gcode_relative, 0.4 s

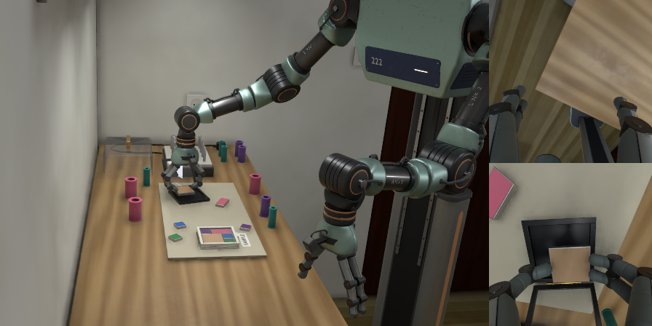R 392 -561 33, 0 0 -100, 99 -16 0, 48, tips 0 -33 132, 12 32 132, -12 32 132. L 544 237 144, 0 0 -100, 0 -100 0, 126, tips 0 75 145, 12 -74 147, -12 -74 147. Base. Camera 1273 877 717, -58 -75 -33, -80 59 7

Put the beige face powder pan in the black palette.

T1 G91 G1 X-0.1 Y-0.5 Z-8.7 A0.0 B0.0 C0.0 S33.3
